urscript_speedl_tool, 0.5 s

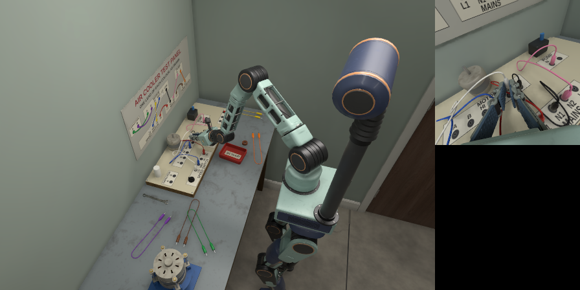R -153 1164 1190, -61 55 57, 68 0 73, 11. Base. Camera 1245, -1 72 69, 100 2 0

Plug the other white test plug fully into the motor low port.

speedl(in_tool([-0.010, -0.007, -0.001, 0.01, 0.00, 0.01]), a=5)
rq_move(255)
set_base([0.000, 0.000, 0.000])
